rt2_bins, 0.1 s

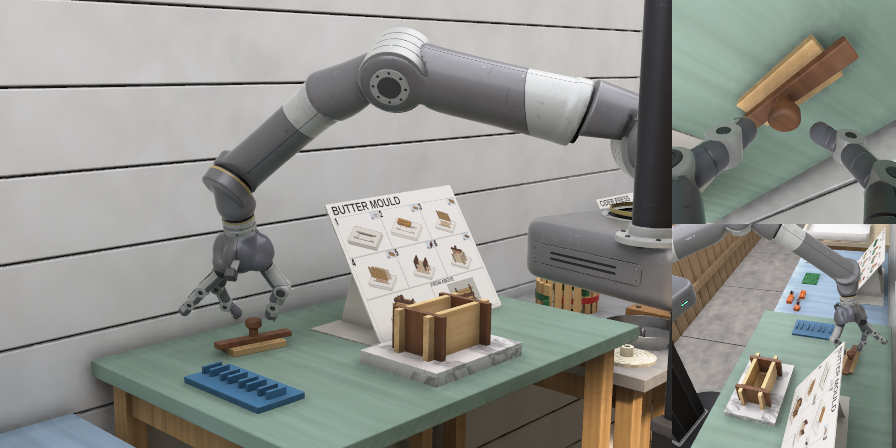R 713 317 80, 24 -25 -94, 71 71 -1, 46, tips 0 -36 176, 30 125 157, 0 33 178, -30 118 163. Base. Camera -771 1083 533, 83 -53 -17, -54 -84 0

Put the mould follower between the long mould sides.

0 128 128 123 128 128 128 178 128 128 128 128 128 128 128 128 128 128 128 128 128 128 128
